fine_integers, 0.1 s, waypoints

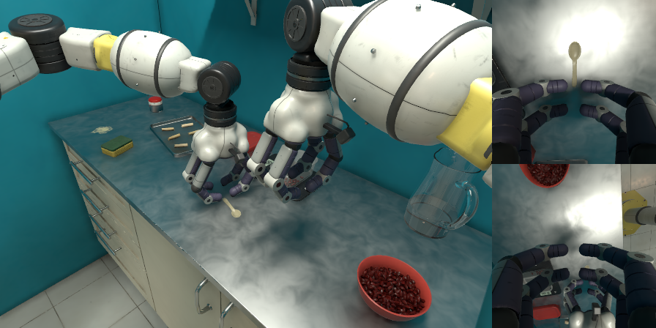R 690 -101 170, 0 0 -100, -97 26 0, 20, tips 29 -23 211, 29 23 210, -29 23 210, -29 -23 210. L 700 142 12, -1 0 -100, -95 31 1, 25, tips 29 26 211, 29 -25 210, -29 -25 210, -29 25 210. Camera 223 -358 577, 63 54 -55, 66 -75 3
69035,-10078,17016,-19147,24858,-4,2038,2950,-2326,21051,2948,2273,21032,-2948,2255,21046,-2948,-2264,21050,70050,14197,1210,18369,-25436,-59,2530,2948,2558,21056,2948,-2532,21023,-2948,-2525,21029,-2948,2523,21030

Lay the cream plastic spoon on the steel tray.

69028,-10061,17027,-19143,24863,2,2115,2950,-2336,21045,2948,2372,21030,-2948,2220,21042,-2948,-2250,21042,70071,14262,-72,18406,-25440,18,2448,2948,2535,21089,2948,-2471,20968,-2948,-2626,21040,-2948,2624,21041
